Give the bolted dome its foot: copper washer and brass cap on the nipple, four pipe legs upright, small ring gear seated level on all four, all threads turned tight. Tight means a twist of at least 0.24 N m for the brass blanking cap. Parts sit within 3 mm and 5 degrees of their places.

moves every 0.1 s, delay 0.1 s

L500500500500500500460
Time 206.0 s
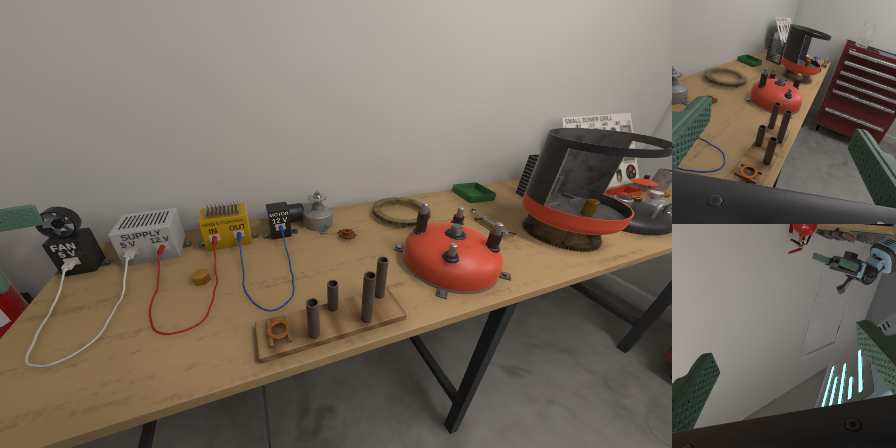C530 R564508281406507534472542414110e643567226 L433531297581507559559498419110e362583219

L503505503499500501460
L509512508498500503460
L516520515496500506471
L523528521494501508500
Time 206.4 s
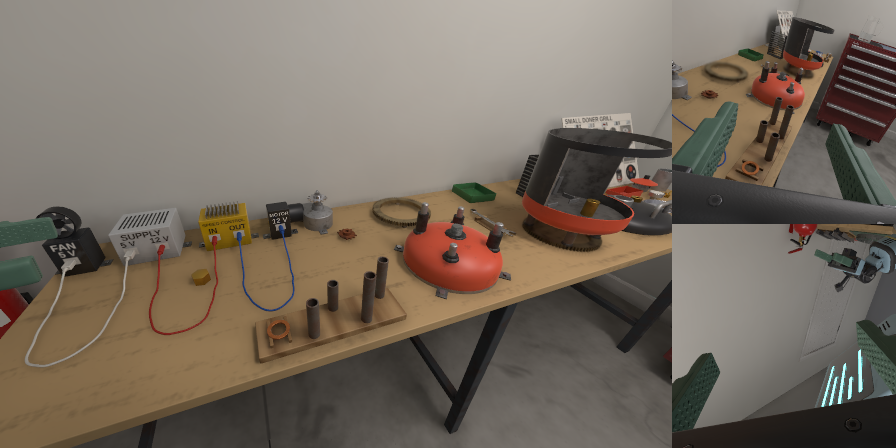C530 R564508281406507534472542414110e643567226 L436535300580511558559498419064e361582219

L525534523493500509500e494476518
L524536522494500509500e505497528
L524536521494500509500e511508534
L525537522493500510500e515512537
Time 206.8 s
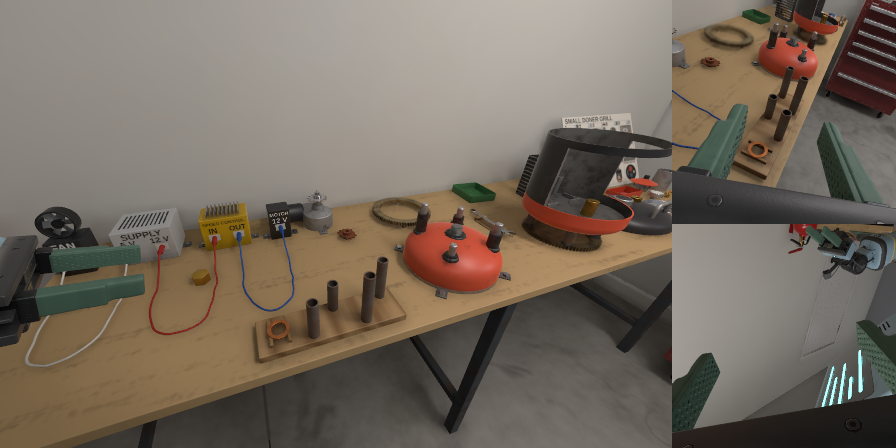C530 R564508281406508534472542414110e643567226 L447550310578527556559498419057e359574227

L525539522493500510500
L526540521493500510500
L525542520493500510500
L523541520494500510500
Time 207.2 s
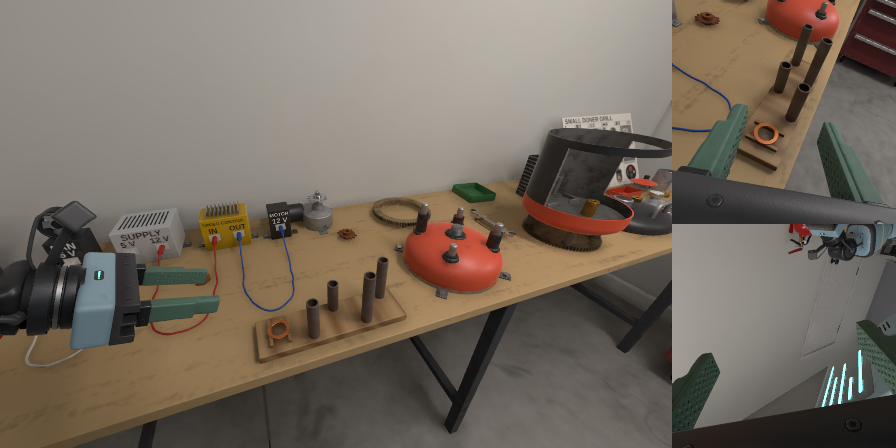C530 R564508281406508534472542414110e643567226 L458567320573544552559498419057e367580243

L522541519494500509500
L521540518494500509500
L518534515495500508500
L513524511497501506500
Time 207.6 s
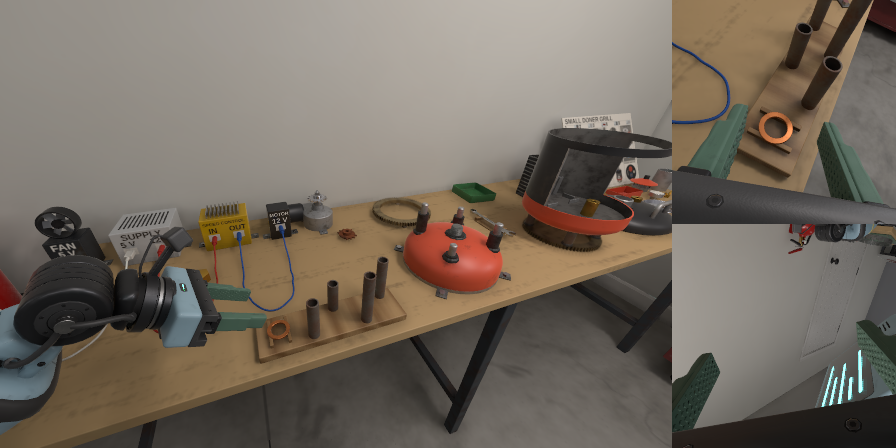C530 R564508281406508534472542414110e643567226 L467583327567557548559499419057e378586255

L508515507498500504500
hold
L501501500500500500500
hold
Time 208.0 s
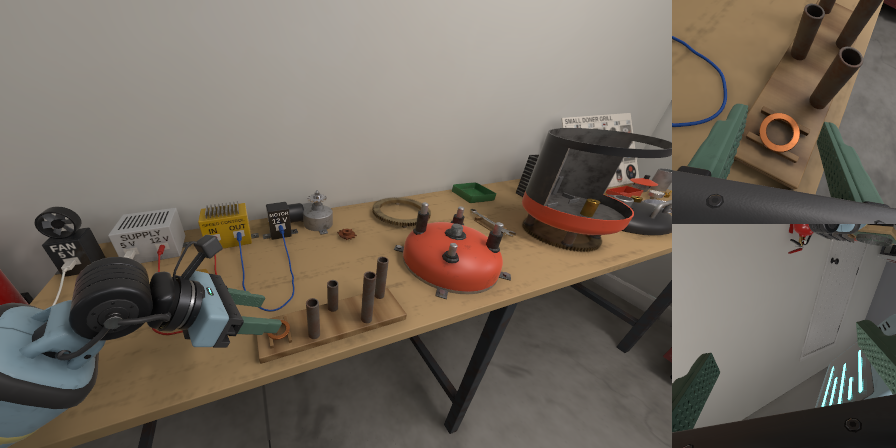C530 R564508281406508534472542414110e643567226 L471590331563563545558500419057e383588259

hold
L503508502
L506516503
L508519503
L507519503
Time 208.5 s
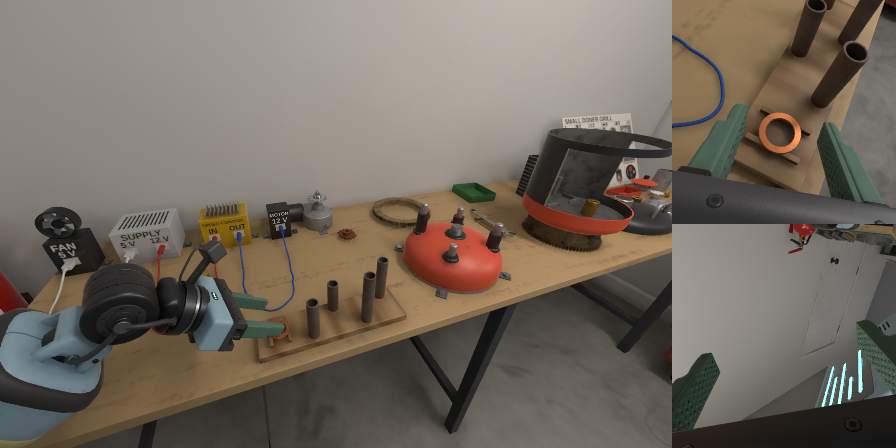C530 R564508281406507534472542414110e643567226 L472593331564563545558500419057e384590259

L505515503
L503511502
L501506501
hold
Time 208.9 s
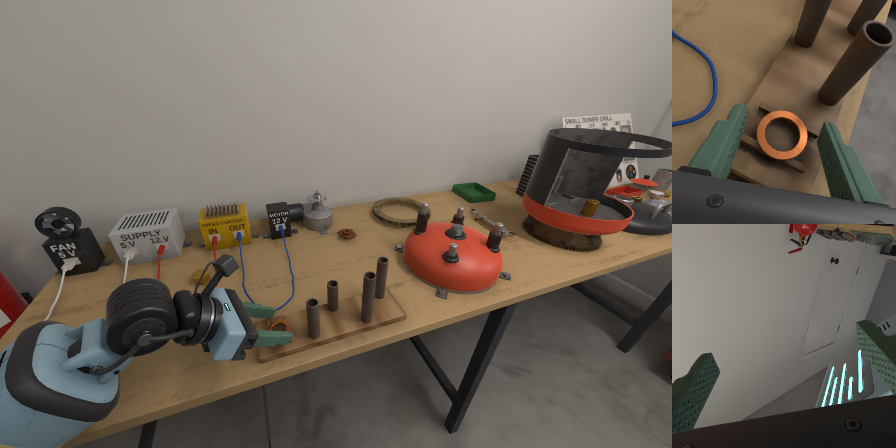C530 R564508281406507534472542414110e643567226 L474600333564563545558500419057e386593258

L500500500
L500500500500500500496
hold
L500500500500500500496
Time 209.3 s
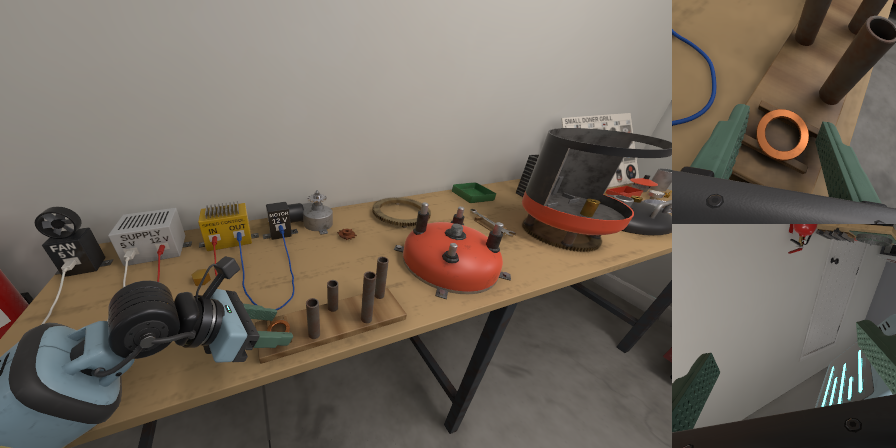C530 R564508281406507534472542414110e643567226 L474601333564563545558500419053e386593258

L500500500500500500496
L500500500500500500496
L500500500500500500496
L500500500500500500496
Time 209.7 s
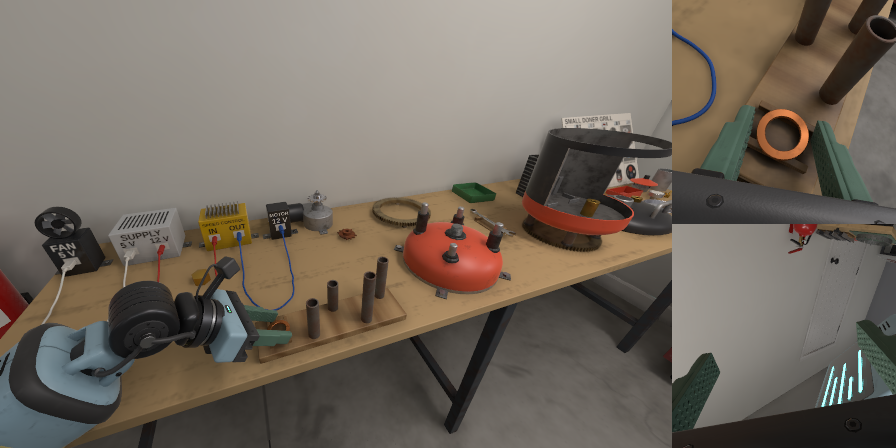C530 R564508281406507534472542414110e643567226 L474601333564563545558500419047e386593258

L500500500500500500496
L500500500500500500496
L500500500500500500496
hold
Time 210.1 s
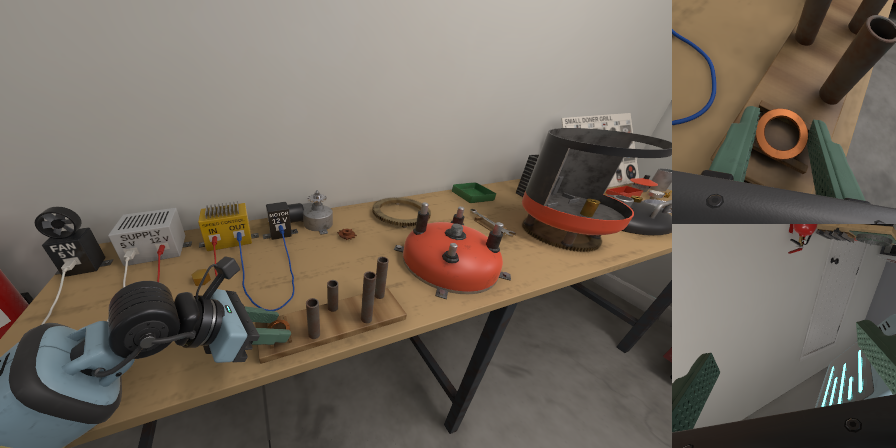C530 R564508281406507534472542414110e643567226 L474601333564563545558500419039e386593258

L500500500500500500496
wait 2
L501492501500499500500
L501483504500498500500
L502476509499496501500
L504472515498493501500
L510469523498489501500
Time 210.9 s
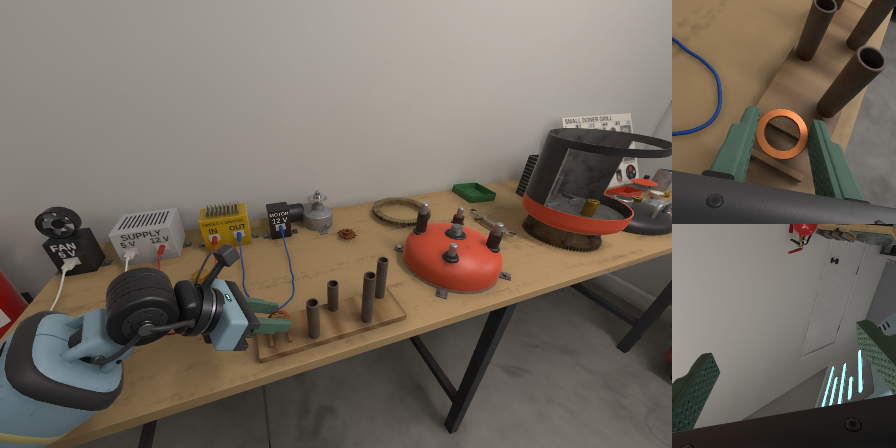C530 R564508281406507534472542414110e643567226 L475596334562563547560500420039e388591262

L516468528498486501500
L526472528498485501500
L534478525499485501500
L539484521500486501500
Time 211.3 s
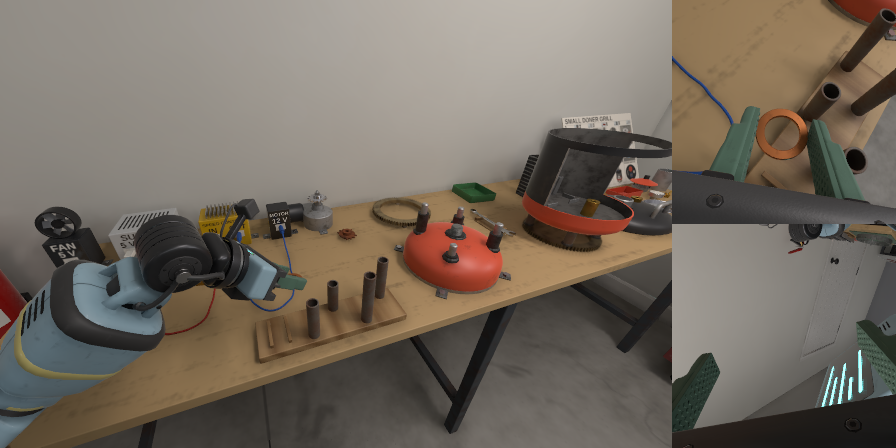C530 R564508281406508534472542414110e643567226 L482581346551566556575498434039e400584275

L538488518500488501500
L530492512500491501500
L520495507501494501500
L509498503
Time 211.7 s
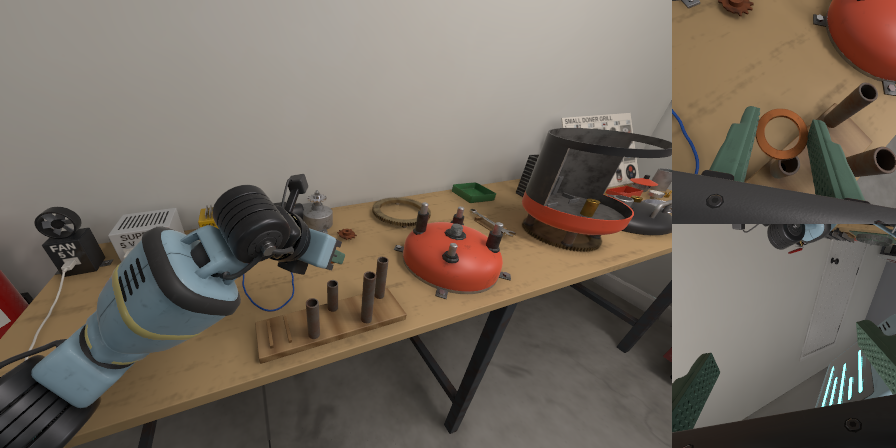C530 R564508281406508534472542414110e643567226 L497576354539567563586499448039e418579285

hold
hold
hold
B501500499
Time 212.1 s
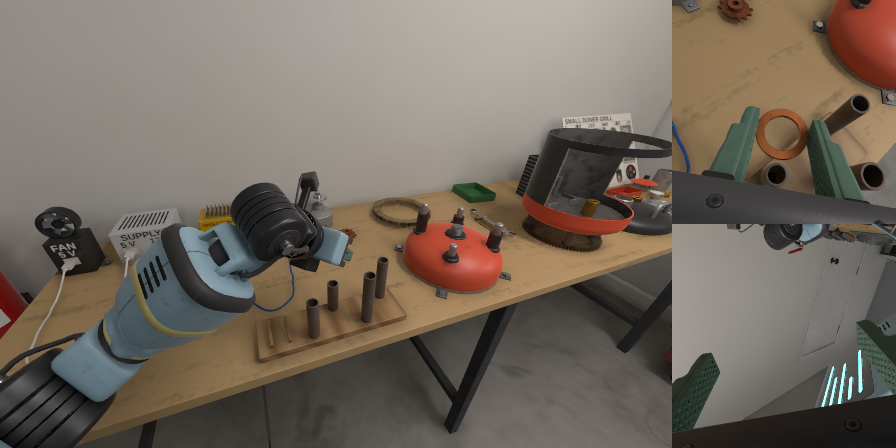C530 R564508281406508534472542414110e643567226 L500575355537566565587500450039e421578286

B509501489
B524502473
L501502503 B539502456
B548503445
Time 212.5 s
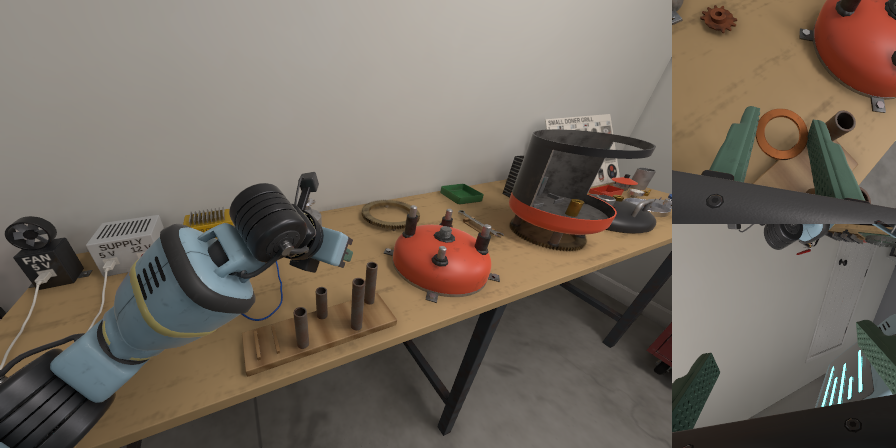C530 R564508281406507534472542414110e642567227 L500575355537566565587500450039e420578283

B550503443
B545502449
B533502462
B517501480
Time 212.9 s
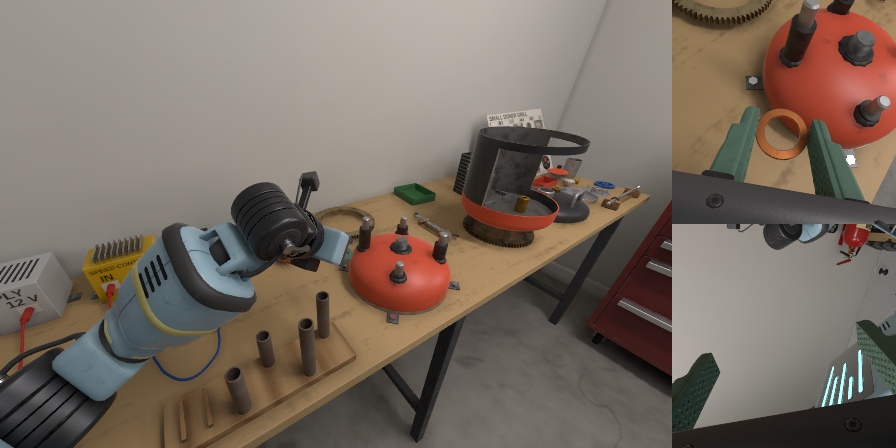C530 R564508281406508534472542414110e642567226 L500575355537567565587500450039e420578282

hold
hold
hold
hold
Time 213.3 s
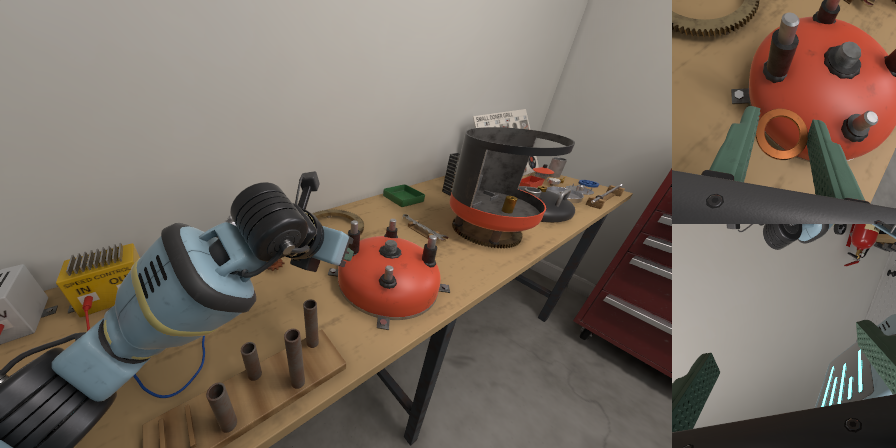C530 R564508281406507534472542414110e643567227 L500575355537566565587500450039e421578287

hold
hold
L501499500
L508497504500498500500
L517494509501495500500
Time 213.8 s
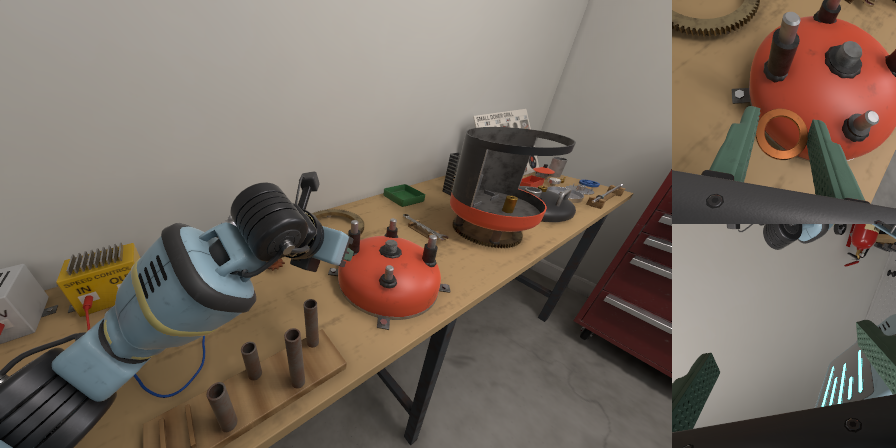C530 R564508281406507534472542414110e643567226 L500575355537566565587500450039e421578286

L528490513502492500500
L537488516502489499500
L542491518502488499500e544471509
L542496520502488500500e540461508
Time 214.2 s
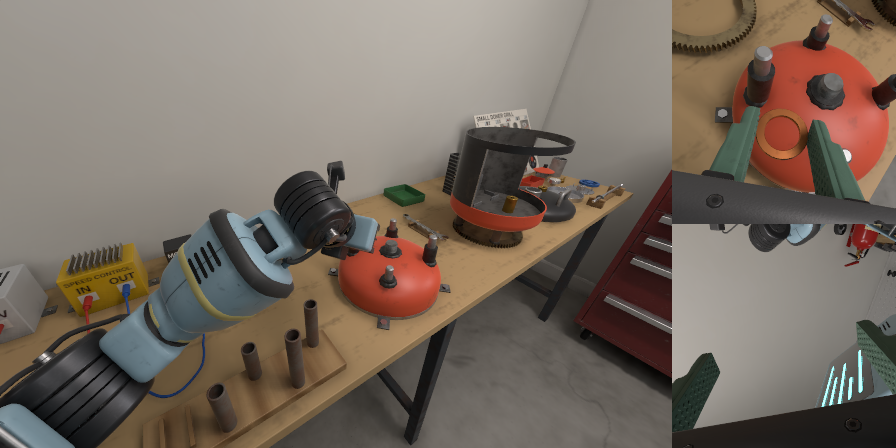C530 R564508281406508534472542414110e643567226 L509572359531565569591500458039e435572290

L537503523502489500500e539461504
L531511523502490499500e538469499
L519514516501493499500e525480497
L508515508e511490499
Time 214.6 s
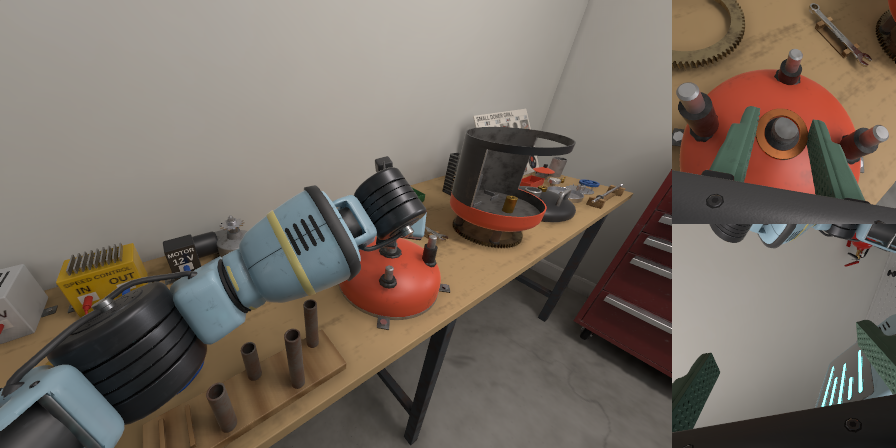C530 R564508281406508534472542414110e643567226 L528573370518563576597501477039e453557291

L501510503500499499500
hold
L500501499500500500500
L501500500
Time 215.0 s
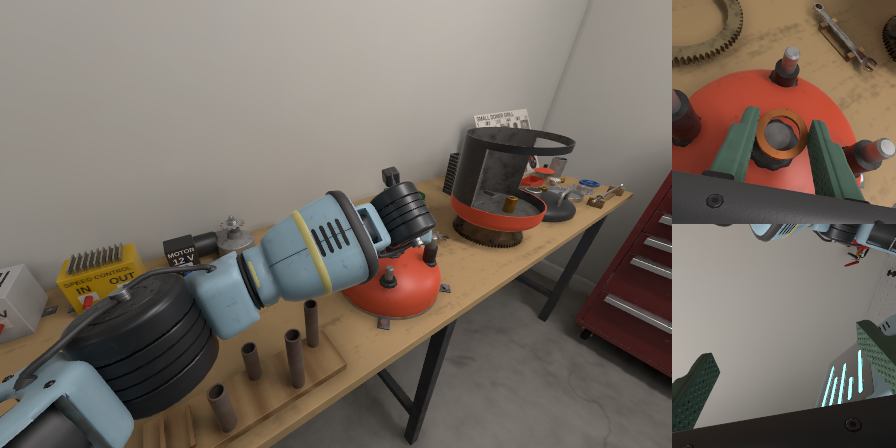C530 R564508281406508534472542414110e643567226 L530577372516563576598500480039e456555291

hold
hold
hold
L498502500
L497504501
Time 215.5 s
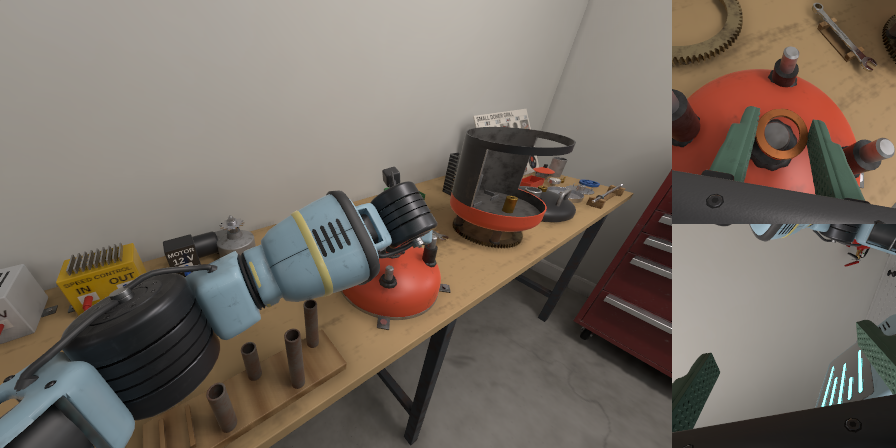C530 R564508281406507534472542414110e643567226 L530577372516563576598500480039e456555291

L497505502
L498504501
L499505500
L500505500
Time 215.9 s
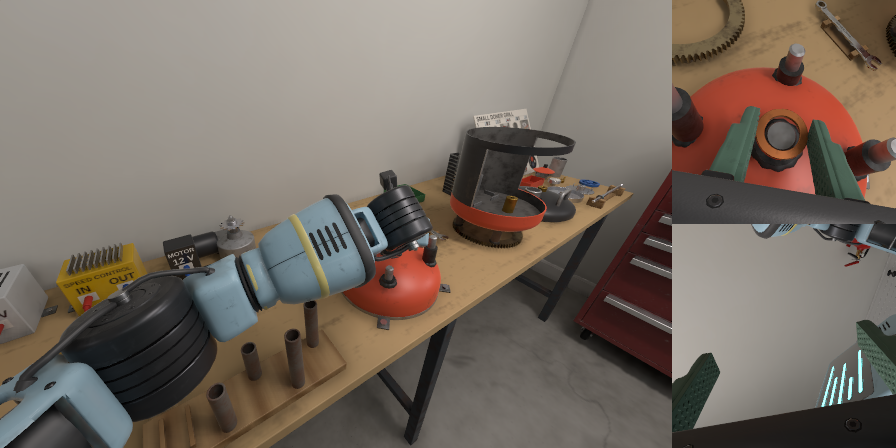C530 R564508281406507534472542414110e643567226 L529578373516563576598500480039e455556291

L500505500e499497501
L500505500e498495501
L500505500e497496500
L500506500
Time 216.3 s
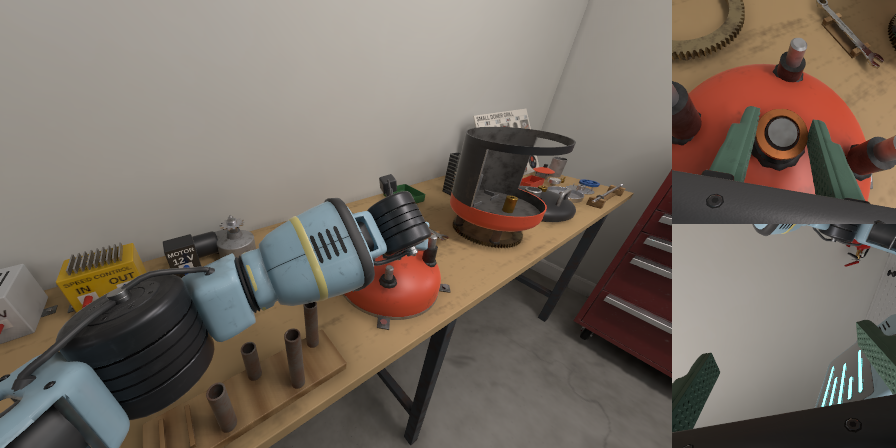C530 R564508281406507534472542414110e643567226 L529580373516562577598500480039e454555291

L499504500
L500505499
L500505500
hold
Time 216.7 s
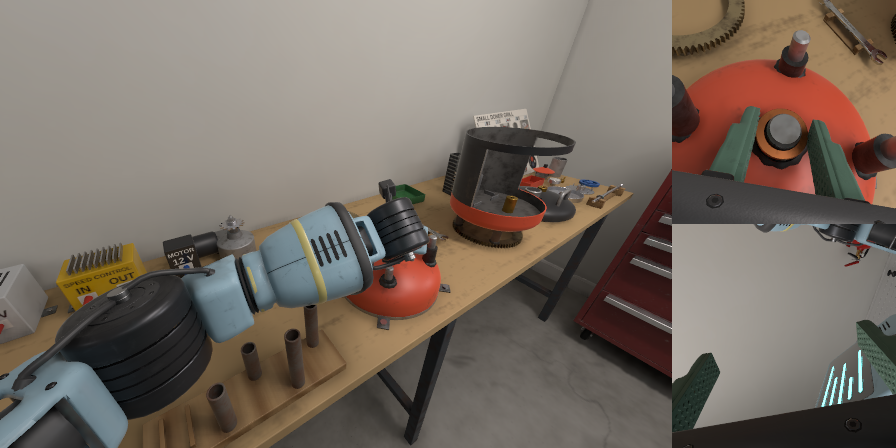C530 R564508281406507534472542414110e643567226 L529583373516562576598500480039e454555291

hold
L500500500500500500515
hold
hold
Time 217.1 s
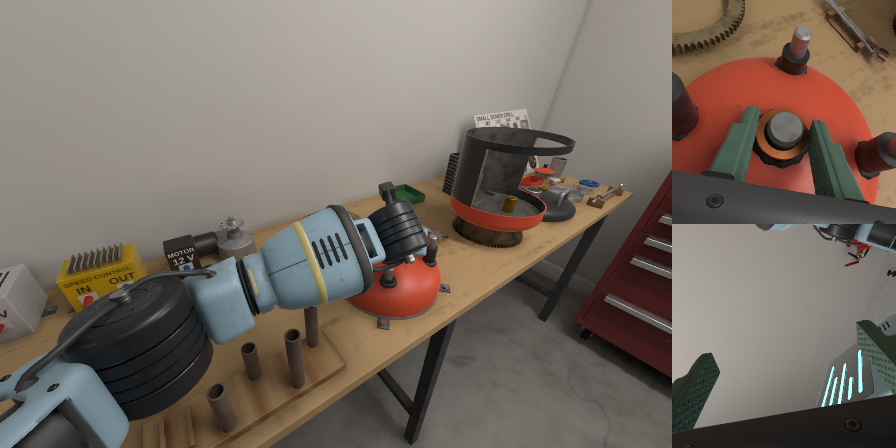C530 R564508281406507534472542414110e643567226 L529584373516563576598500480045e454556291

hold
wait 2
L499491497
L497481493
L491473488
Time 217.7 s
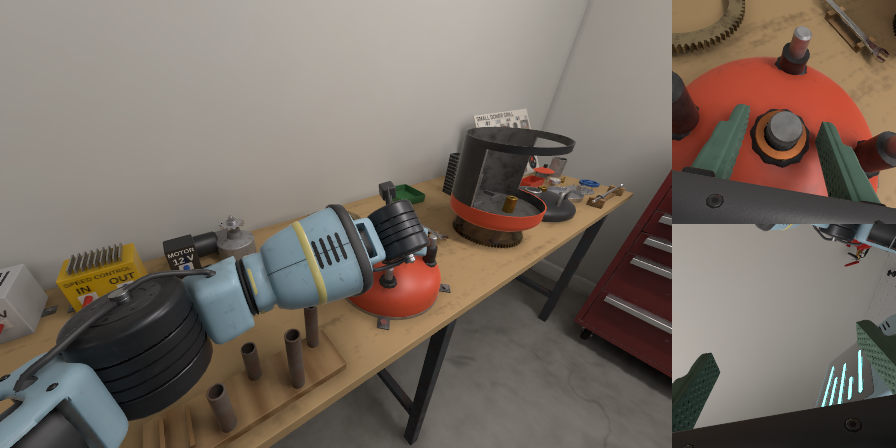C530 R564508281406507534472542414110e643567226 L529582372516563576598500480054e454555291

L483471484
L471471482500501500500
L462474481
L456476480500501500500
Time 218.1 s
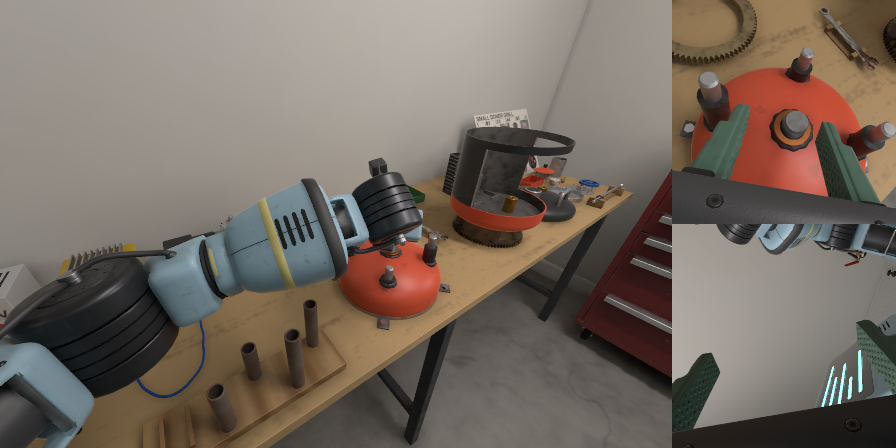C530 R564508281406507534472542414110e643567226 L521570366516562576598500479054e442551293

L456477480
L456478481500501500500
L455478481
L455478482500501500500e455491489
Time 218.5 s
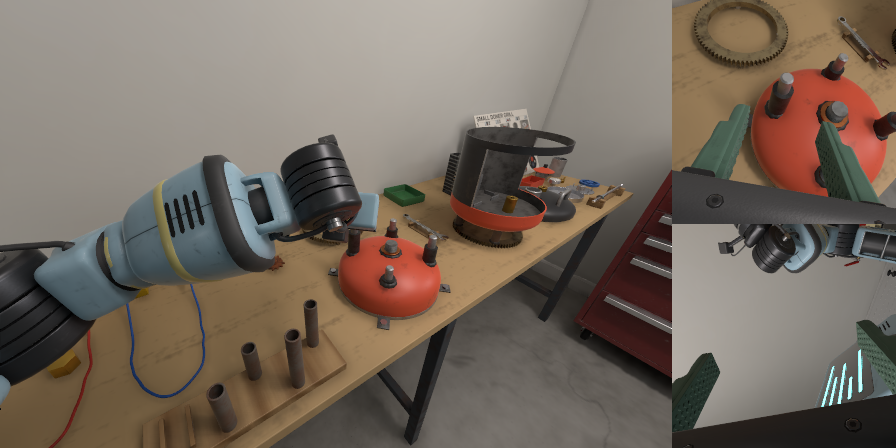C530 R564508281406507534472542414110e643567226 L502560357518562577597500478054e422548292

L456477483e458489487
L456476483500500500500
L455476483500500500500
L455476484500501500500
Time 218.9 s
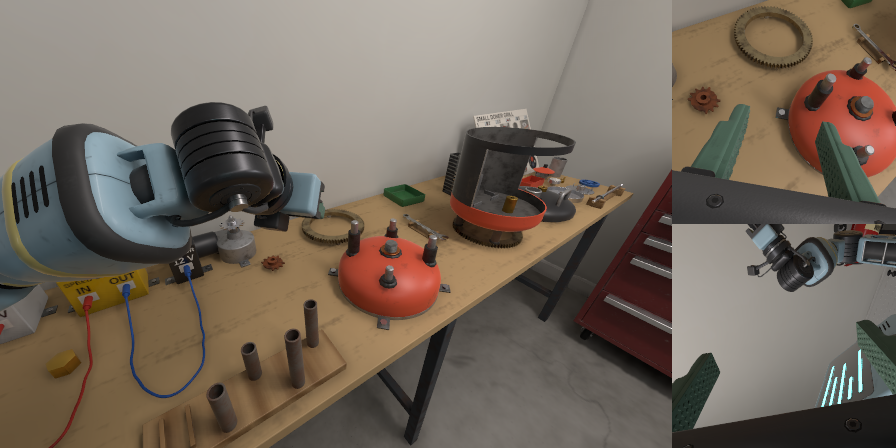C530 R564508281406507534472542414110e643567226 L482549348518561577597500477054e403544286

L455476484
L455477485500501500500
L455478486
L456478486e468492473
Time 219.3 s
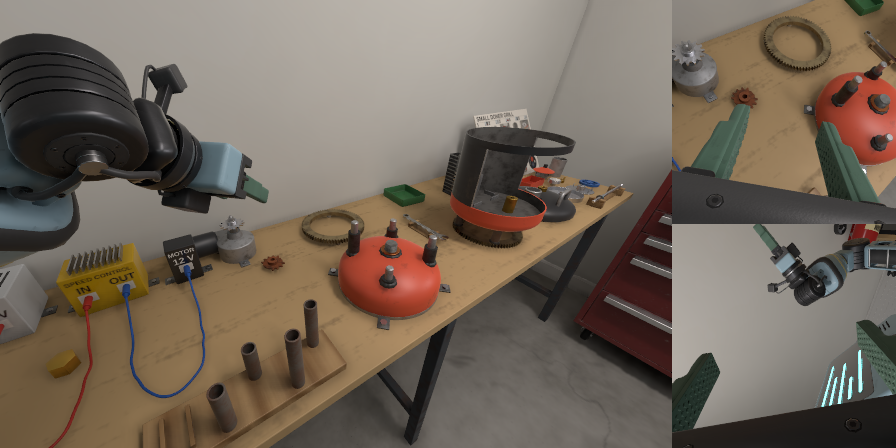C530 R564508281406507534472542414110e643567226 L462539341520561577597500476054e387542277

L459480487500500500500
L468484491
L478490495
L489495498
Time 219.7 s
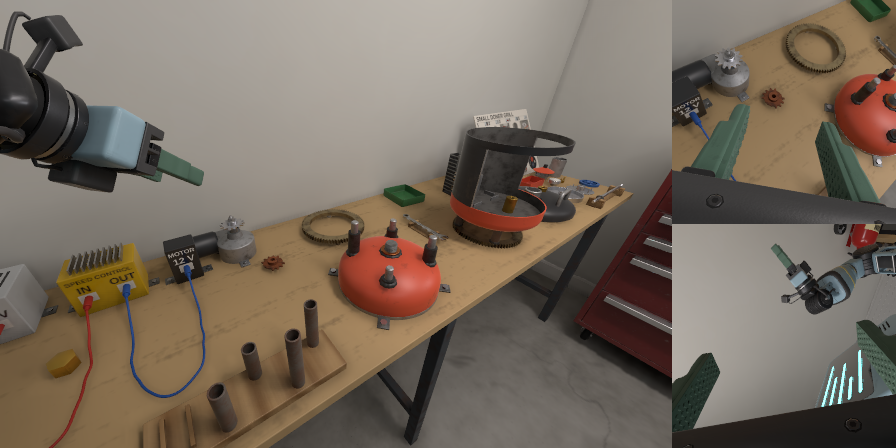C530 R564508281406507534472542414110e643567226 L445530336520561577597500475054e375539266

hold
hold
B500500501
B500501507
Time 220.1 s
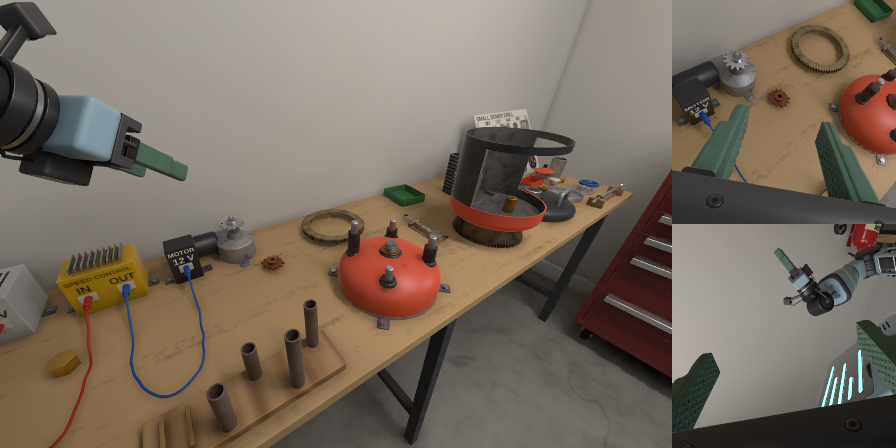C530 R564508281406507534472542414110e643567226 L442529335520561577597500475054e374539264

B502504520
B504507534
B506510546
B507512556
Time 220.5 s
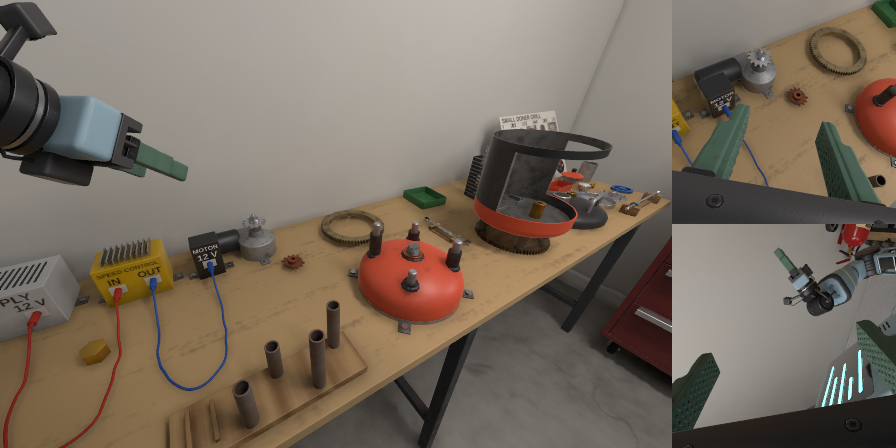C530 R564508281406507534472542414110e642567226 L442529335520561577597500475054e374539265

B508514564
B508515570
B509515572
B509515572
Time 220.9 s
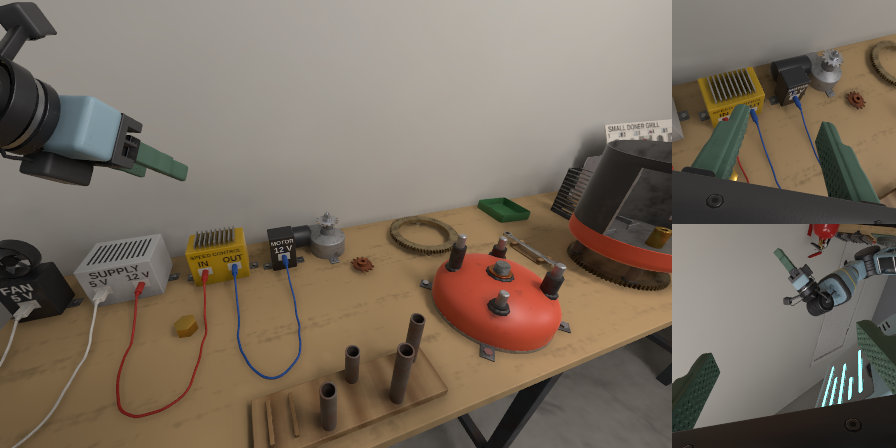C530 R564508281406508534472542414110e644567221 L442529335520561577597500475054e377539267

B508515569
B507513563
B506511554
B505509544
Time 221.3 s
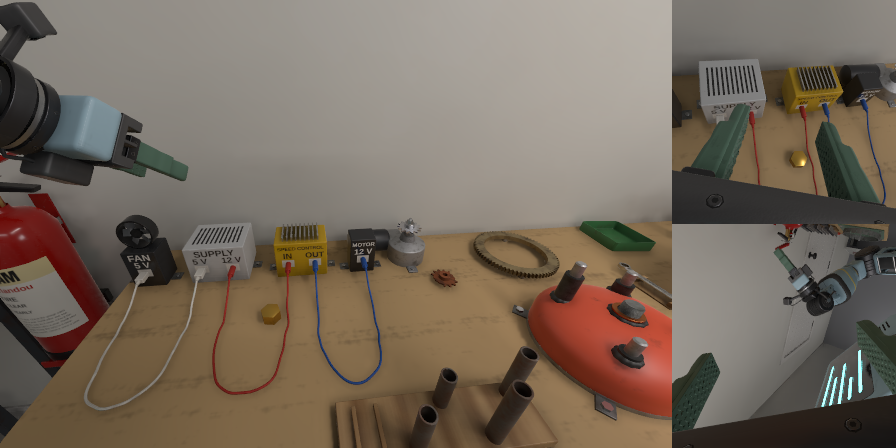C530 R564508281406508534472542414110e644567223 L442529335520561577597500475054e376539267

B504507531
B502504518
hold
hold
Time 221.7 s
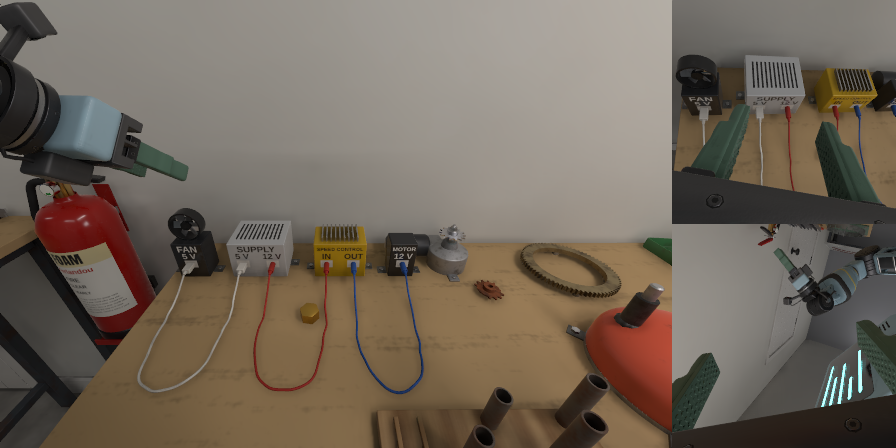C530 R564508281406508534472542414110e643567226 L442529335520561577597499475054e374539265

hold
hold
hold
hold
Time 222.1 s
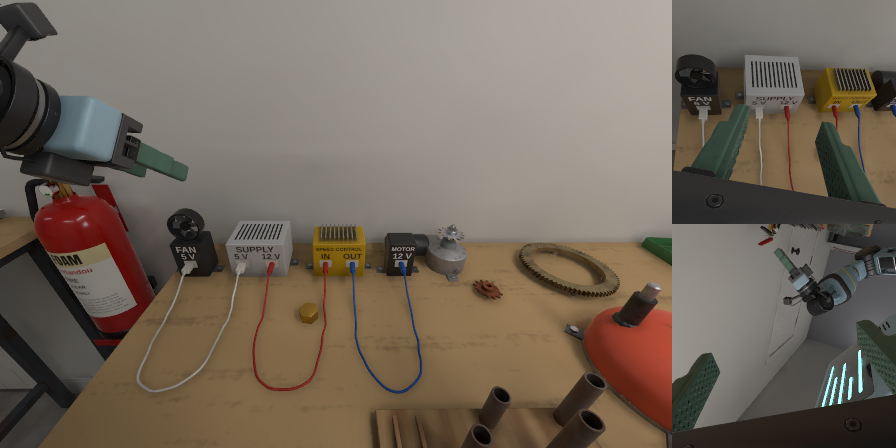C530 R564508281406507534472542414110e643567226 L442529335520561577597500475054e374539265

hold
R495509505500498498460
R488520510501495496460
R482530515502492494460
R478536519502490493469e501489507
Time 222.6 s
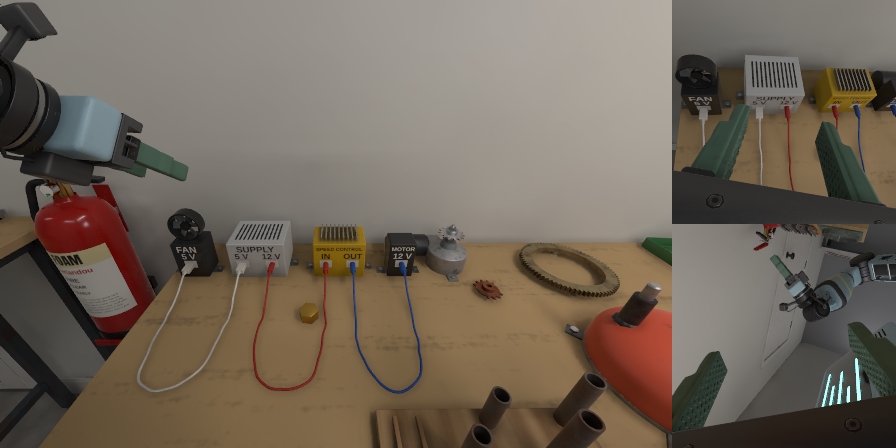C530 R561513283405510531476543413090e643567227 L442529335520561577597500475054e374539265

R478536519501490492500e498494517
R479533518501491492500e491507530
R478533519501491491500e487513537
R474537521501490489500e482513542
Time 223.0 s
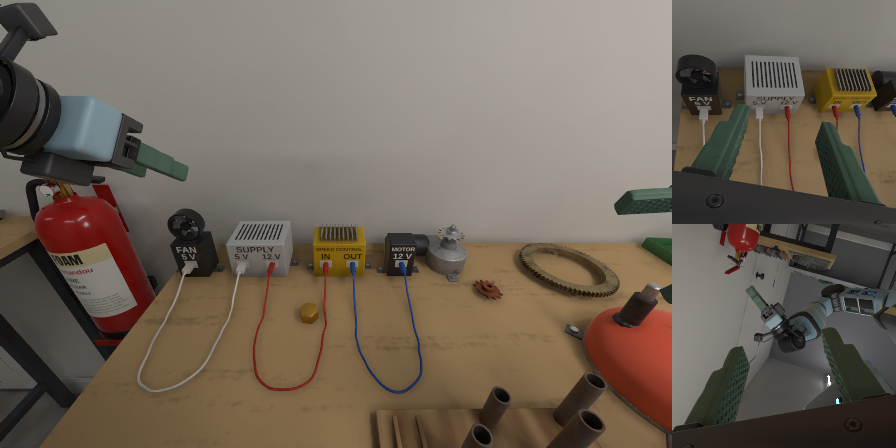C530 R552528291403520517495547412059e641566234 L442529335520561577597500475054e374539265

R471540522501490487500e477512545
R470539522501490485500
R471536521501490484500
R472532520502490484500
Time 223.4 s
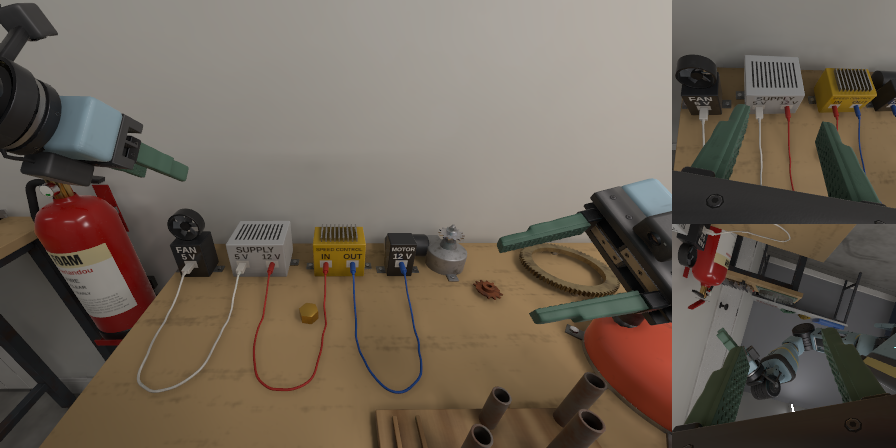C530 R539545300408538502518548414059e631571254 L442529335520561577597500475054e374539265

R473529518502492483500
R475525517501493482500
R476522516501494482500
R476521516502494482500
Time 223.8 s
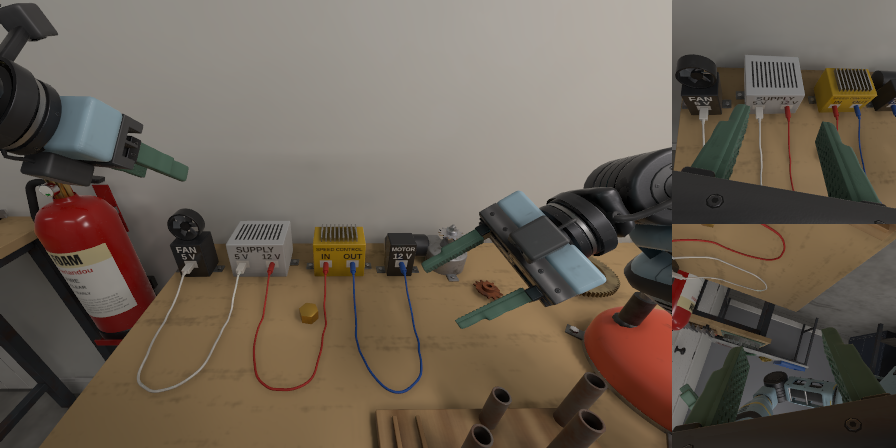C530 R529556307419558492539543419059e618569271 L442529335520561577597500475054e374539265

R476520516502494482500
R476520517501494483500
R476520517501494483500
R475521518501493482500
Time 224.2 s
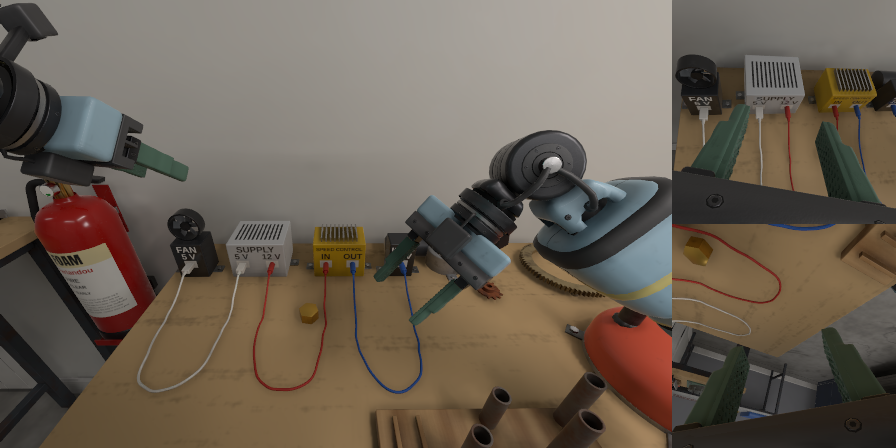C530 R517567316441580486559530425059e602563284 L442529335520561577597500475054e374539265

R475522519502493482500
R474524520503493483500
R473525521504493484500e455482513
R472525523505493484500e452479510
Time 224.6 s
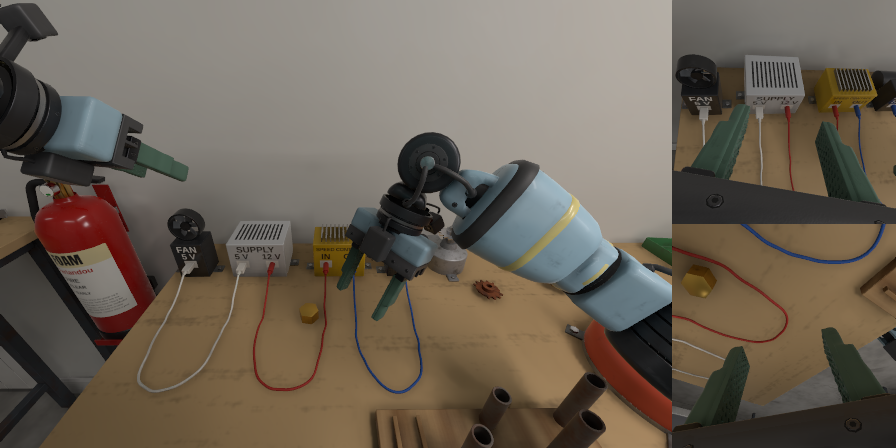C530 R507575323464592483571516432059e582556293 L442529335520561577597500475054e374539265

R471526525507494484500
R470527526510493486500
R471525525510494488500
R478519520508496492500
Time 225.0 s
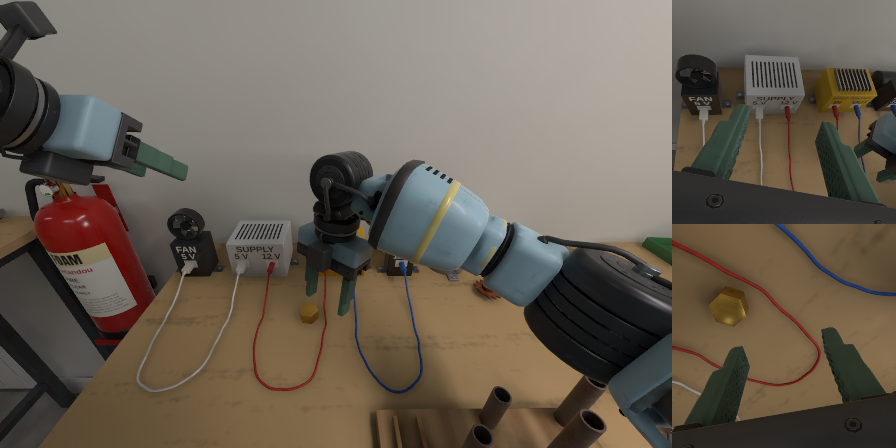C530 R493588335491599491582502442059e559549296 L442529335520561577597500475054e374539265

R485513513507497496500
R494507507
R498502502
R500500500500500500500
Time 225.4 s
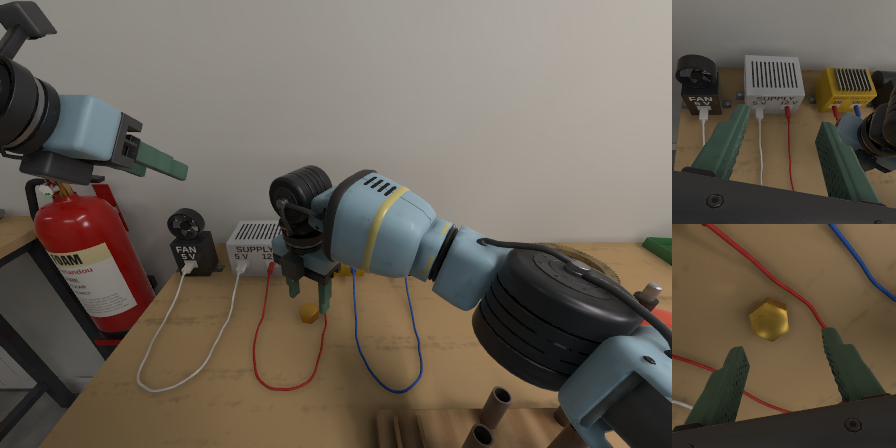C530 R486594341500600500584500446059e546548294 L442529335520561577597500475054e374539265

hold
hold
R498510504500502500500
R497519508500503501500
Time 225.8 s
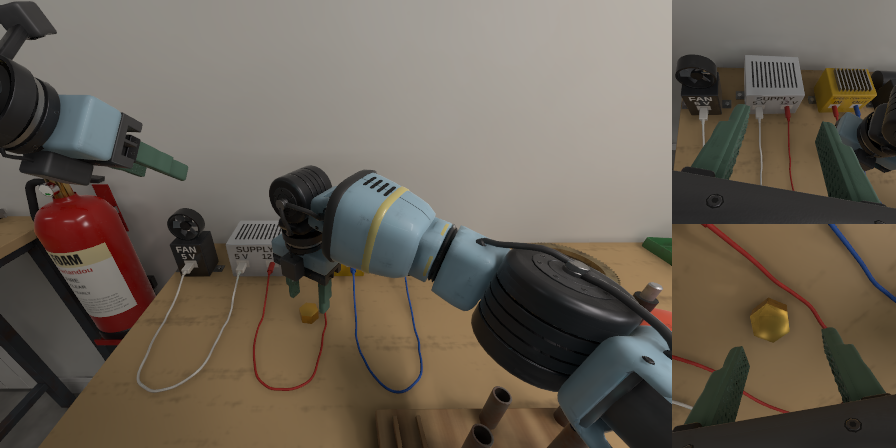C530 R486594341500600500584500446059e546548294 L442529335520561577597500475054e374539265

R498523507500503501500
R499523505500503500500
R499518503
R499513501
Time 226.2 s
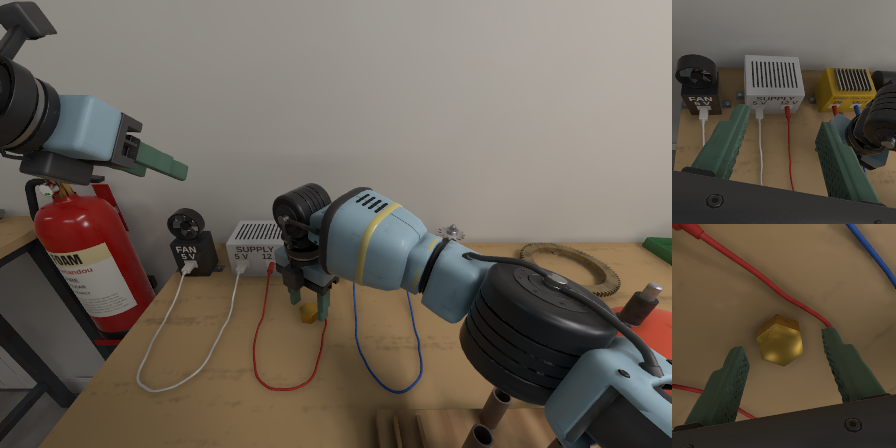C530 R485603344500600500582500442059e543552293 L442529335520561577597500475054e374539265

R500507500
hold
hold
R500500500500500500460
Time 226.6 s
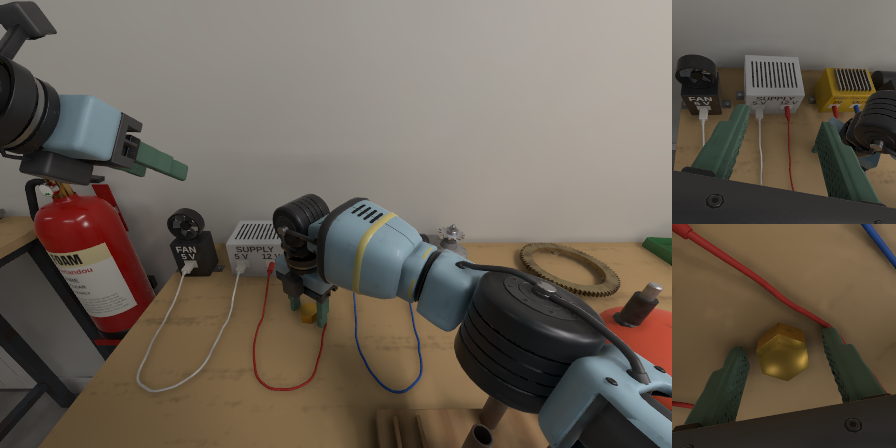C530 R485607344500600500581500442059e542554293 L442529335520561577597500475054e374539265

R500500500500500500460
R500500500500500500460
R500500500500500500465
hold
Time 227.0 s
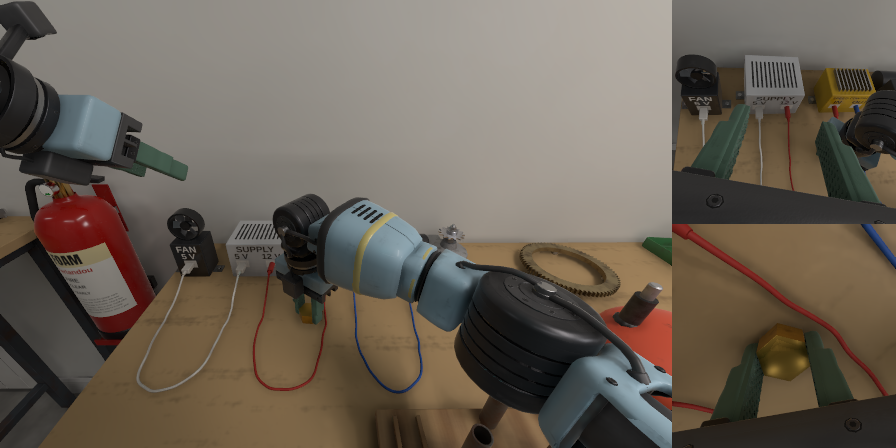C530 R485607344500600500581500442034e542554293 L442529335520561577597500475054e374539265

hold
R500492500
R501483500
R502475501
R506472501500499500500
